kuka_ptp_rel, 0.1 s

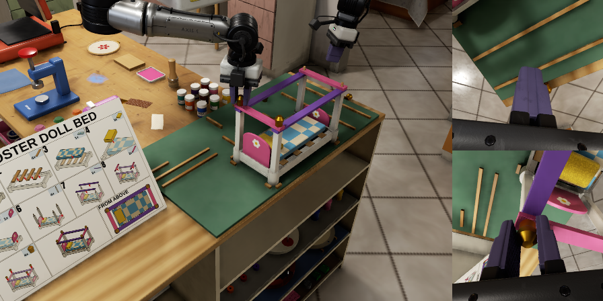R joints 93 46 -99 98 92 -83 -77, 548 -250 224, 0 0 -100, 78 62 0, 20. L joints 93 42 -103 106 97 -68 -58, 501 147 200, -3 -22 -97, -86 50 -8, 0. Torso joints 408. Base. Camera 1293 -849 817, -63 46 -63, 59 81 1

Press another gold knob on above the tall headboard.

R: PTP_REL {A1 0.17, A2 0.07, A3 0.10, A4 0.08, A5 0.12, A6 -0.21, A7 0.00}
R: GRIP(0.0)
L: GRIP(0.1)
